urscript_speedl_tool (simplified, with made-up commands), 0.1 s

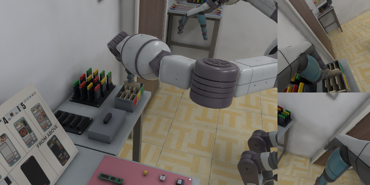R 298 498 1384, 0 100 0, -83 0 55, 119, tips 21 -14 152, 30 130 154, 6 130 155. L -15 625 1126, 1 100 8, -12 8 -99, 0, tips 21 -47 153, 25 -66 155, 9 -56 79. Base. Camera 738, 2 53 85, 100 -4 0

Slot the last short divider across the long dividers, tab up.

right: speedl(in_tool([0.000, 0.000, 0.000, 0.00, 0.00, 0.00]), a=5)
right: rq_move(0)
right: set_thumb([0.000, 0.000, 0.000])
right: set_index([0.000, 0.000, 0.000])
right: set_middle([0.000, 0.000, 0.000])
left: speedl(in_tool([0.001, 0.007, 0.043, 0.00, 0.00, 0.00]), a=5)
left: rq_move(255)
left: set_thumb([0.000, 0.000, 0.000])
left: set_index([0.000, 0.000, 0.000])
left: set_middle([0.000, 0.000, 0.000])
set_base([0.000, 0.000, 0.00])
